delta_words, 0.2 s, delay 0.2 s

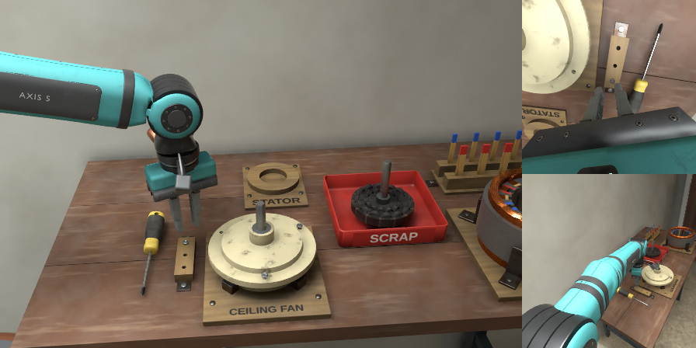R -146 573 754, 0 100 0, -90 0 -43, 21. Camera 639, -1 53 84, 100 3 0

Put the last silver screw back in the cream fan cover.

R left 9 down 35 away 1 ccw 5
